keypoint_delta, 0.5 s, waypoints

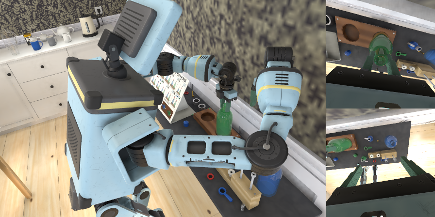R 317 540 640, 0 100 0, 49 0 -87, 110. L 240 727 915, 0 100 1, 39 1 -92, 34. Base. Camera 941, -7 61 79, 99 11 0

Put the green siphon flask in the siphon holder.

R499500500 L499525500488500530514501469
